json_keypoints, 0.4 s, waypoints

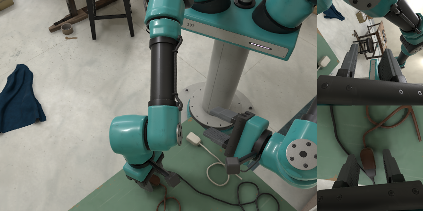R 819 -12 815, 2 25 -97, 100 -10 -1, 45. L 710 96 1003, -22 -96 -17, -54 -3 84, 43. Camera 1079 133 1546, -53 -25 -81, -43 90 0
{"right": {"points": [816.1, -42.2, 930.7, 786.1, -8.6, 814.9, 851.0, -15.0, 814.5]}, "left": {"points": [736.4, 211.6, 1023.3, 693.1, 95.5, 1029.3, 726.8, 97.2, 976.4]}}

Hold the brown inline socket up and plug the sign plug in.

{"right": {"points": [814.2, -74.9, 1002.7, 784.0, -41.1, 886.9, 848.9, -47.6, 886.4]}, "left": {"points": [736.3, 211.5, 1023.4, 693.0, 95.4, 1029.4, 726.7, 97.1, 976.4]}}
